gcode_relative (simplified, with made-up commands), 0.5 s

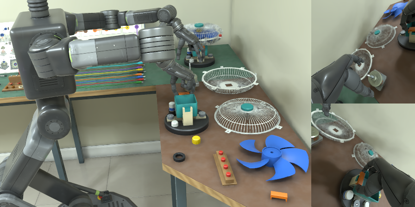R 475 -94 111, 0 -1 -100, 98 -22 1, 29, tips 16 16 124, 16 75 126, 6 45 63, -10 43 56, -22 42 51. L 586 145 157, 0 -1 -100, -77 64 -1, 94, tips 15 8 124, 24 -101 126, 6 -102 125, -10 -40 66, -21 -39 60. Camera 110 -1194 688, 19 86 -47, 96 -26 -7

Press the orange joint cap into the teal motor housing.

T1 G91 G1 X0.0 Y0.0 Z0.0 A0.0 B0.0 C0.0 S40.0
T1 M100 (thumb) -1.0 -4.6 0.0
T1 M100 (index) -0.7 6.3 0.0
T1 M100 (middle) 0.0 -0.7 9.9
T1 M100 (ring) 0.1 -2.0 6.6
T1 M100 (little) 0.4 -2.2 6.5
T2 G91 G1 X0.0 Y-0.1 Z0.0
